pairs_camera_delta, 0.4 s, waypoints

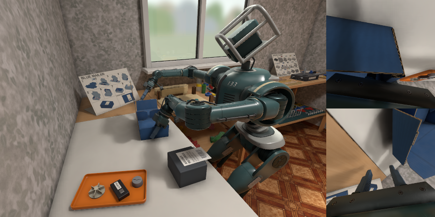R -149 -76 1174, -49 85 -18, 18 -11 -98, 50. L -58 142 869, -50 86 12, 20 26 -95, 18. Base. Camera 495, -3 -92 -40

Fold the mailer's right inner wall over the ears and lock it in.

R: position x=+16 y=+48 z=-63 rotation rx=-14.9 ry=+1.5 rz=-3.1 | L: position x=-1 y=+5 z=+1 rotation rx=-0.2 ry=-0.2 rz=+0.6 grip=-1
